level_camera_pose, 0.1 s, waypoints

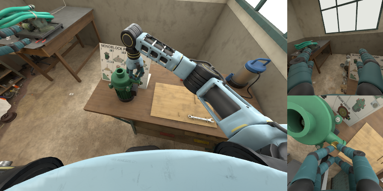R -44 411 392, 0 100 0, 90 0 44, 3, tips 15 -9 132, 19 11 132, -19 4 130, -19 -7 130. L -455 149 319, -12 7 99, 98 14 11, 112, tips 19 66 131, 19 -66 131, -19 -66 131, -19 66 131. Base. Camera 675, 0 85 53, 100 0 0
R489603348500600500590500544003t500500500i500500500m500500500r500500500 L386537330488507599598514511112t500500500i500500500m500500500r500500500 B500500500

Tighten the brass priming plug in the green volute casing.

R490603348500600500579500561000t505534474i498453456m500458459r500542461
